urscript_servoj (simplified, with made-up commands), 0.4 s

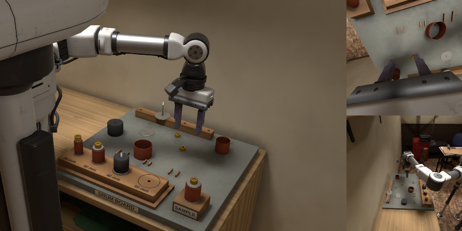R joints -39 96 87 108 83 91 112, 701 -122 940, 0 0 -100, 1 100 0, 53. Torso joints 628. Base. Camera -163 -486 1455, 80 38 -46, 46 -89 7
servoj([-0.6884, 1.6821, 1.5114, 1.8818, 1.4434, 1.5969, 1.9537])
rq_move(133)
set_torso([0.628])
set_base([0.000, 0.000, 0.0000])

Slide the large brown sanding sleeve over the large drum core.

servoj([-0.4517, 1.6669, 1.5583, 1.5152, 1.4796, 1.5878, 2.0866])
